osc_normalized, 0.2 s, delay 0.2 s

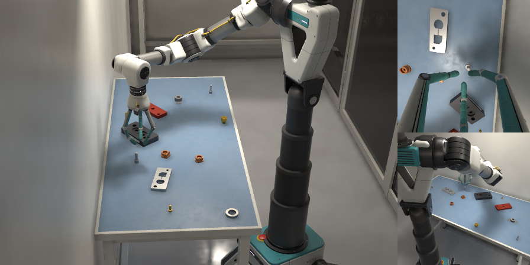R 571 -226 946, 0 0 -100, 53 -85 0, 27, tips 0 -20 200, 18 10 199, -17 10 199. Base. Camera 1281 1504 2113, -42 -75 -52, -88 48 1

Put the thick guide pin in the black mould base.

[0.004, 0.001, -0.008, 0.000, 0.000, 0.000, 0.68, 0.000, 0.000, 0.000, 0.000, 0.000, 0.000, 0.000, 0.000, 0.000, 0.000, 0.000, 0.000]
